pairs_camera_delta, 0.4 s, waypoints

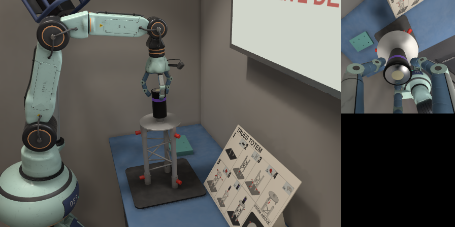R -46 -78 1284, 3 92 40, -69 31 -65, 63, tips 0 -40 146, 34 20 146, -35 19 147. Base. Camera 858, -4 -92 -40

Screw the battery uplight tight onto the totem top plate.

position x=+0 y=+1 z=+0 rotation rx=-1.7 ry=-50.1 rz=-21.7 grip=+1 thumb thumb_x=+0 thumb_y=+0 thumb_z=+0 index index_x=+0 index_y=+0 index_z=+0 middle middle_x=+0 middle_y=+0 middle_z=+0 | base forward=+0 left=+0 turn_left=+0.0
